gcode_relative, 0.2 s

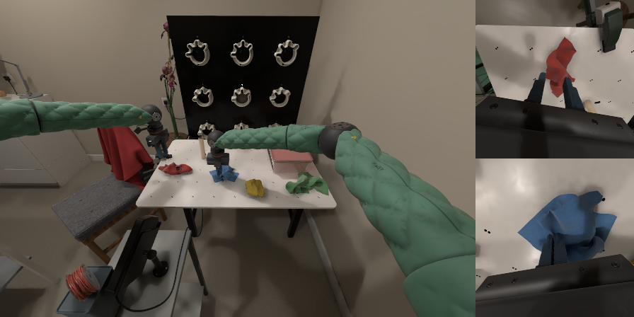R 851 130 16, 0 0 -100, -1 -100 0, 2. L 857 411 132, 0 0 -100, 98 -18 0, 33. Base. Head 2 36. Camera 153 8 637, 80 3 -60, 4 -100 0

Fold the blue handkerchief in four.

T1 G91 G1 X0.0 Y0.0 Z0.0 A0.0 B0.0 C0.0 S15.8
